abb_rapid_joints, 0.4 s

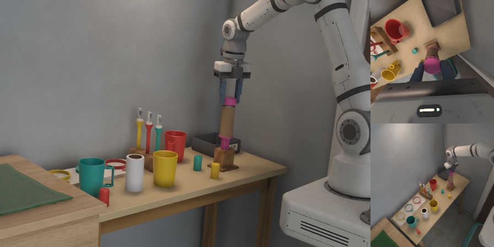R joints 13 26 96 0 58 -167, 591 -121 233, 0 0 -100, -44 -90 0, 42. Torso joints 504. Base. Camera -601 1440 645, 64 -73 -25, -74 -67 7
MoveAbsJ [13.0,25.8,95.6,0.3,58.4,-167.3], vmax, fine, tool0;
g_MoveTo 42.3;
Set_torso [503.9];
Set_base [0.0,0.0,0.0];

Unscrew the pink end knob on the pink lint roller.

MoveAbsJ [12.9,25.8,95.7,0.3,58.3,-164.9], vmax, fine, tool0;
g_MoveTo 54.3;
Set_base [-0.2,0.0,0.0];
